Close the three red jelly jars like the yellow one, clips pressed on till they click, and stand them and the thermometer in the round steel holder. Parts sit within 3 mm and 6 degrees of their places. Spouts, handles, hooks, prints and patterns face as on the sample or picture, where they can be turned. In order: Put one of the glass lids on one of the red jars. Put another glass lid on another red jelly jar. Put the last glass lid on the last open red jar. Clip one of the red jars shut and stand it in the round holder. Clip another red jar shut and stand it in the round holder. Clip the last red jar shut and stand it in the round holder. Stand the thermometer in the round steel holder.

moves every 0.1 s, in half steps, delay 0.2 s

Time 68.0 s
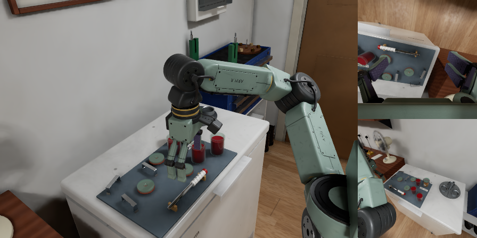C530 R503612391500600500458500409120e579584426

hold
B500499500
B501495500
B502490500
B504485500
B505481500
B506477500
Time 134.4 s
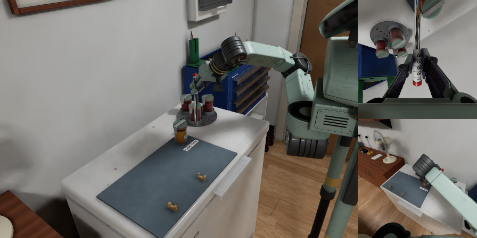C530 R514607503451571551414471458016e615598515

R508470577532478505500
R506472578532478505500
R506474578532478505500
R507474581532478505500
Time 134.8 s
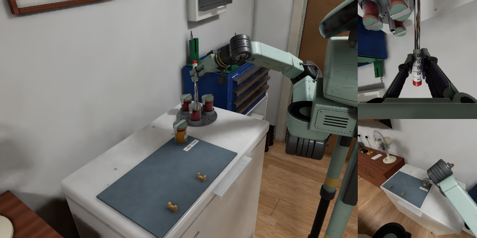C530 R515600520440556557423481439016e627608515

R508476579530480504500
R505486566526482505500e520558495
R504496547520486503500e511550497
R504500524
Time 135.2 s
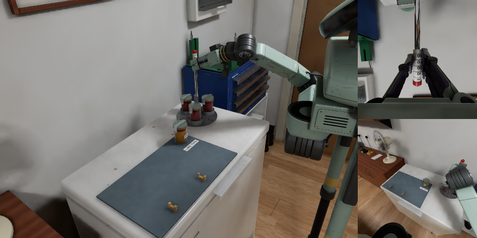C530 R517594537429541558435494425016e634619513

R500500506504498501500
hold
hold
R500500500
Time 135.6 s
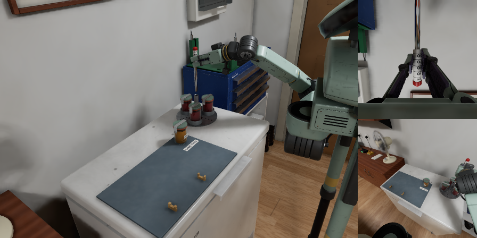C530 R517594544425534557440500420016e636626513

hold
R500506500
R502520499
R502530499
R500534500
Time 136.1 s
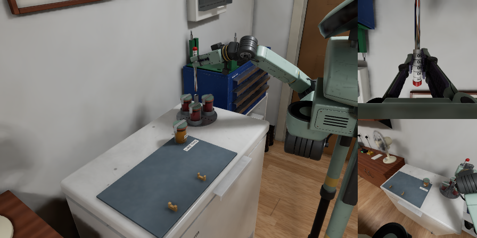C530 R517594543425534557440500420016e636626513

R500540500
R500552500
R500564500
R500578500
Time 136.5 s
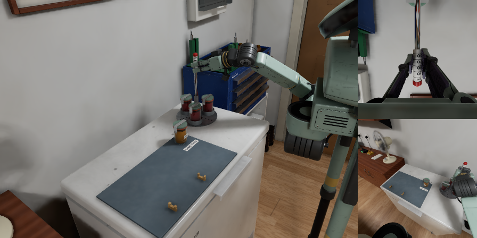C530 R517602543425534557440500420016e638632512

R500580500
R500570500
R501554498
R501538498
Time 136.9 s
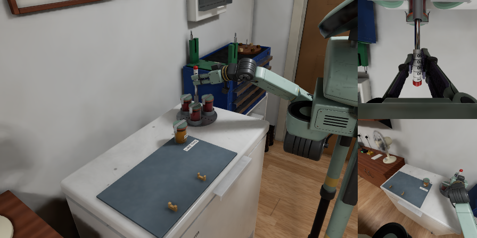C530 R517617543425534557440500420016e640643509

R500522500e502520494
Re501512498
hold
R500502500
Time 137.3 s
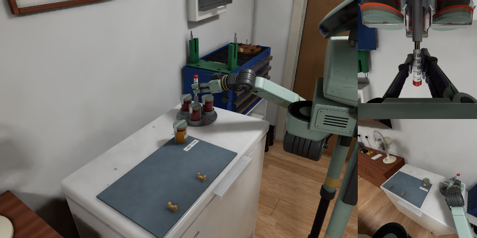C530 R517626543425534557440500420016e642650506

hold
R500502500501500498540
R500502500501500498540
R500498500498500499540
R500496500498500499540
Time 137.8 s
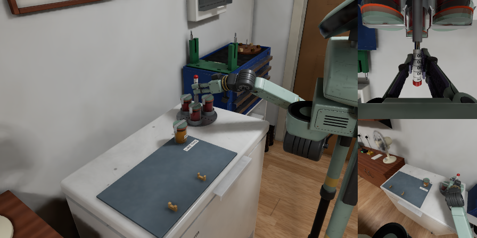C530 R517626543425534557440500420017e641651506

R502496499500500500540
R507494496500500500536
R518484488
R531472477
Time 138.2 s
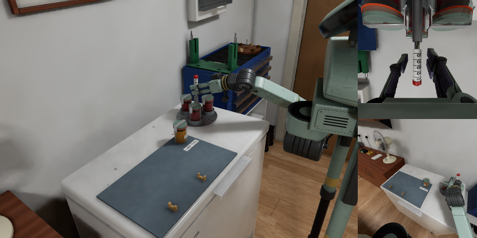C530 R517625543425534556440500420047e641650507

R544460466
R555448457
R555450457
R542460466
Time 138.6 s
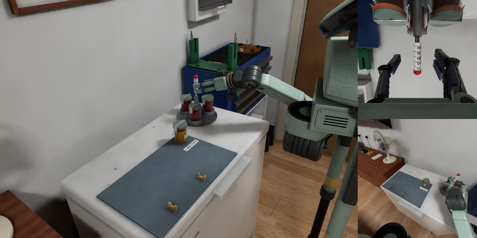C530 R524620539425534557440500420075e646647504

R526476480
R511490491
hold
hold
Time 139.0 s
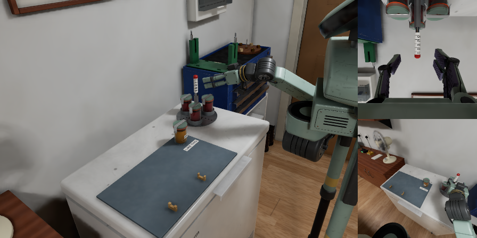C530 R533611531425534557440500420074e653642500

hold
hold
hold
hold
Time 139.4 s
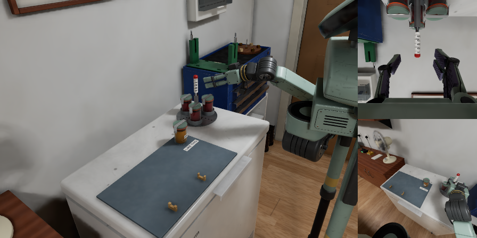C530 R533611531425534556440500420074e653642500

hold
hold
hold
hold
